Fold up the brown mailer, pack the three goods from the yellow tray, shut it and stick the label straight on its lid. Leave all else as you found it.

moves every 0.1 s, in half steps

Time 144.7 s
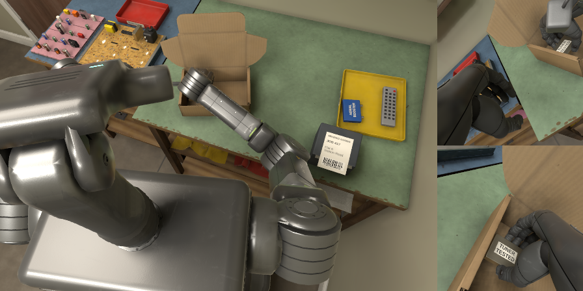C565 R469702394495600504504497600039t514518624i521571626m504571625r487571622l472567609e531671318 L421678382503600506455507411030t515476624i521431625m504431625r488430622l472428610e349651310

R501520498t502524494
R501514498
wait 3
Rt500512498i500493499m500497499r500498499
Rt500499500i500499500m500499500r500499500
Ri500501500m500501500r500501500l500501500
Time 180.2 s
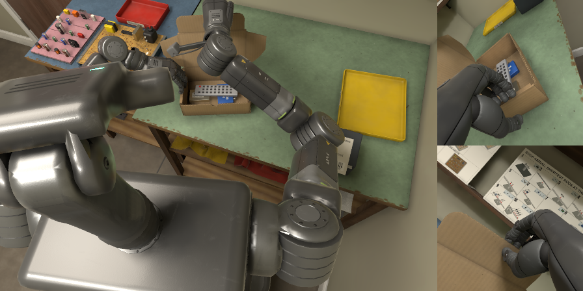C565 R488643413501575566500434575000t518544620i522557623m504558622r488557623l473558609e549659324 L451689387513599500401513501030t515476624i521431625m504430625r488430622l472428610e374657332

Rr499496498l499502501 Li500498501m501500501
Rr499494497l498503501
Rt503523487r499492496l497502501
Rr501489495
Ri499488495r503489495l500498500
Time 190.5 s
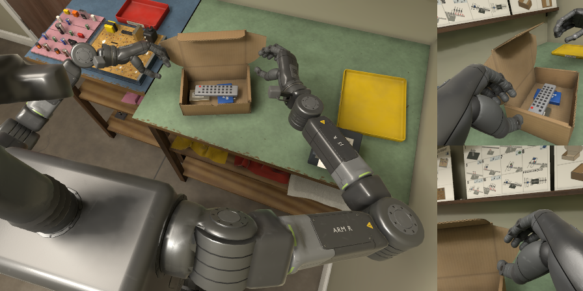C565 R520663389439551561536450579030t515524624i521570626m504569626r488570622l472572609e569643270 L444675398561577482434537434030t515476624i521430626m504430625r488430622l472428610e348667335

R559508577463474558500e500428601 L477484526466452462500
R545506583464476554500e480450615 L478484524470454463500
R532508577467478546500 L481486521472458468500
R526508571470480543500 L484486518474462471500
R520504557477484535500 L484484518472462468500
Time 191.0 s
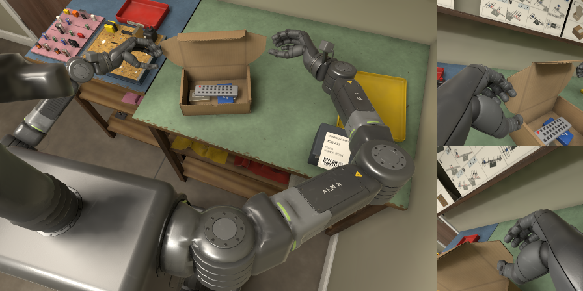C565 R531665406410530533532491594030t515524624i521570626m504569626r488570622l472572609e564633295 L440671405585553493474529408030t515476624i521430626m504430625r488430622l472428610e346673326

R509502530486492519500 L483482520469456465500
R503498509 L483480522465448459500
L482478524461444456500
L483482520467452464500
R501498498500500500500 L490490512479472479500
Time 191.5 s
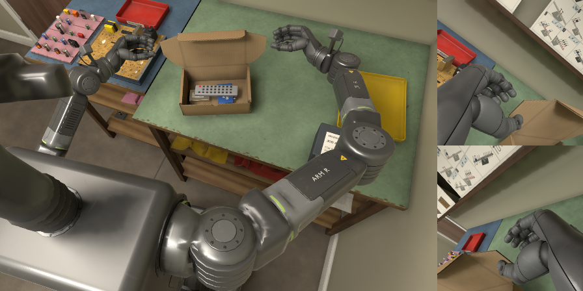C565 R533665411406522526527503596030t515524624i521570626m504569626r488570622l472572609e560633302 L436665412595524521521501402030t515476624i521430626m504430625r488430622l472428610e361686314

L496496505
hold
hold
L499498497
hold
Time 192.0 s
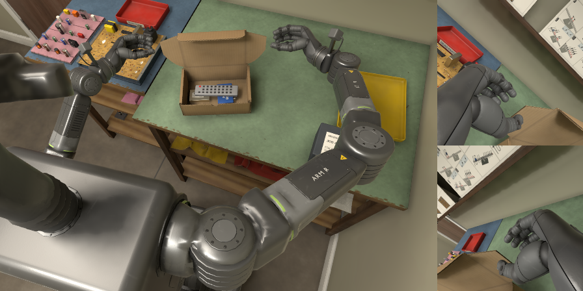C565 R533665412406522525527503596030t515524624i521570626m504569626r488570622l472572609e560633303 L436665413595521524525497403030t515476624i521430626m504430625r488430622l472428610e365688313

hold
R499496496
R498496493
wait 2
R498496499
hold
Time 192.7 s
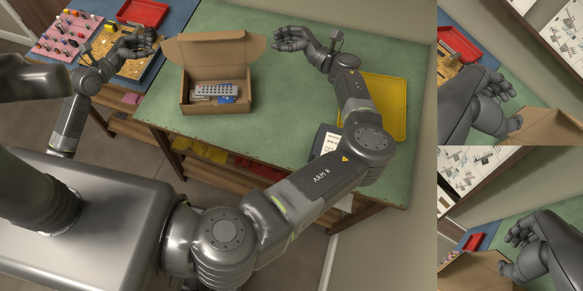C565 R533664411406522525527503596030t515524624i521570626m504569626r488570622l472572609e561633302 L436665413595522524525497403030t515476624i521430626m504430625r488430622l472428610e365688313

R489498501 L506500500
R471504506 L525504506500498500500
R455508511498500499500 L543508509498498499500
R447510515 L553510512
R455506511498500499500 L543506509497498501500
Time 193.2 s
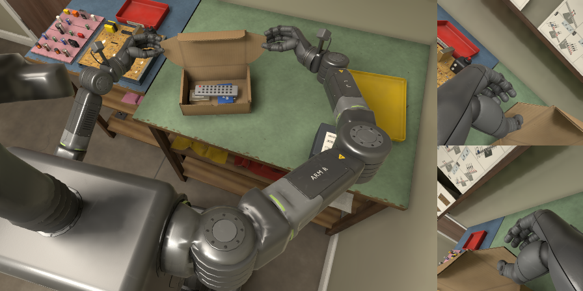C565 R525666414406522525527504596030t515524624i521570626m504569626r488570622l472572609e559634304 L444667415594522525526496404030t515476624i521430626m504430625r488430622l472428610e372689314

R474502504 L523502505
R490498499 L506498500
hold
hold
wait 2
R497498501
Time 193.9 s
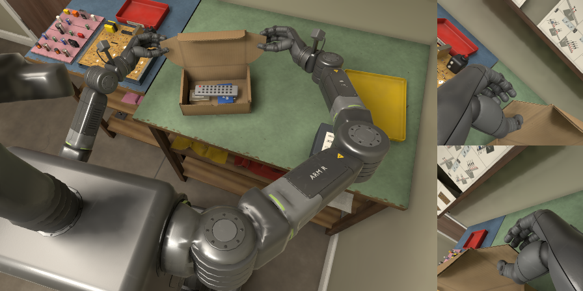C565 R523667414406522525527505596030t515524624i521570626m504569626r488570622l472572609e559634304 L446667415594523525527495404030t515476624i521430626m504430625r488430622l472428610e376689315

L496498499
hold
hold
hold
Rt500501501i500497500m500497500r500497500l500497500 Lt500498500i500504500m500502500r500502500l500502500
Rt500504500i500494500m500494500r500495500l500495500 Lt500495500i500506500m500505500r500505500l500505500
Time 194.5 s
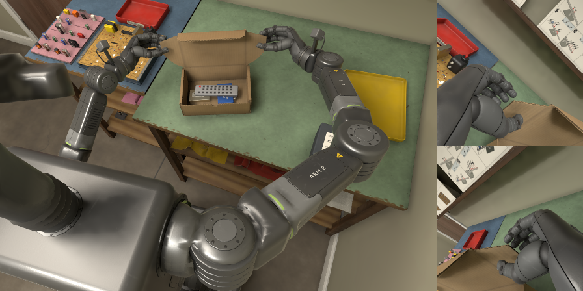C565 R523667414406522525527504596028t515525625i521568626m504568626r488568622l472570609e558634304 L446667415594523525527495404028t515475624i521432626m504431625r488431622l472429610e375689315

Rt500505500i500494500r500495500l500495500 Li500507500
Rt500506500i500494500m500494500r500495500l500495500 Lt500495500i500507500m500505500r500505500l500505499
Rt500505500i500494500m500494500r500495500l500495500 Lt500496500i500507500m500505500r500505500l500506499
Rt500504500i500494500m500494500r500495500l500496500 Lt500496500i500507500m500505500r500505500l500506500
Rt500505500i500493500m500494500r500494500l500495500 Lt500496500i500507499m500505500r500505500l500505500
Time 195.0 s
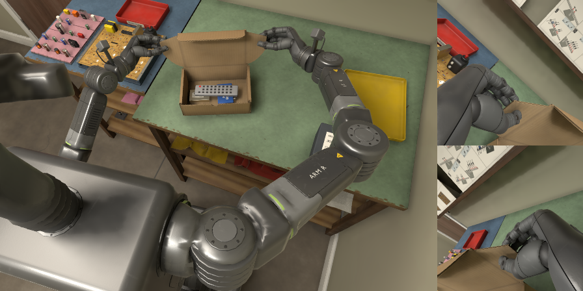C565 R523667414406522525527504596012t516532625i521559626m504559626r488561622l472563609e558634304 L446667415594523525527495404013t516468624i521442626m504439625r488439622l472437609e375689315

Rt499505500i500493500m500494500r500494500l500496500 Lt499496500i500507499m500505500r500505500l500505500
Rt499505500i500493500m500494500r500494500l500496500 Lt499496500m500505500r500505500l500505500
Rt500505499m500495499r500494500l500496500 Lt500495500m500505500r500505500l500505500
Rt500505500l500496500 Lt500499500m500505500r500505500l501505500
Rt501510496i499493497m500497498r500494499l500492500 Lt500496499m500501500r500506500l501505500
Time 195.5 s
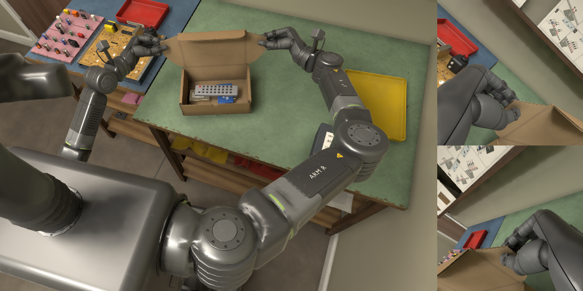C565 R523667414406522525527504596000t515537625i521552626m504552626r487553622l472556609e558634304 L446667415594523525527495404002t515464625i522448625m504447626r487446622l472446609e375689315

Rt502521491i499488495m500495497r500496498l500492500 Lt501485495i499508497m500502498r500503499l500505500
Rt504530485i498483492m500492495r501495498 Lt503474489i498513494m501505497r500504498
Ri499484493m501493496r501495498 Lt504471486i498515493m501506496r501505498
Rr501496498 Li499516493r501505498
Rt503528487r501496498 Li500517492m500506497l500501500
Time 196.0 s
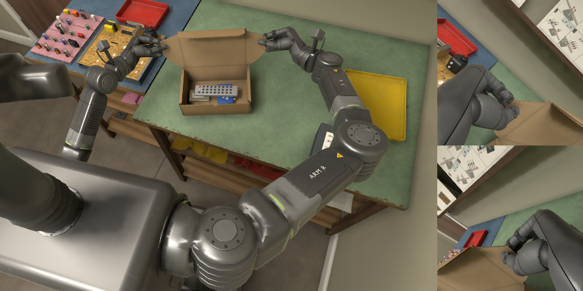C565 R523667414406522525527504596000t515539624i517551625m505551625r487551622l472549609e558634304 L446667415594522525527496404000t515460624i517448625m505448624r487448622l472450609e375689315

Ri502483492 Lt503474488i502518492r501505498
hold
hold
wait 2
L497494497
hold
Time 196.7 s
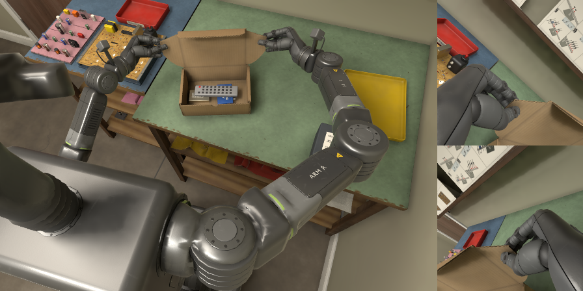C565 R523667414406522525527504596000t515539624i518551625m505551625r488551622l472549609e558634304 L446667415594523525527495404000t516461624i522449625m504448624r488448622l472451609e375689315

hold
hold
Le486496506
Le454484519
Le426472529
Le417462537
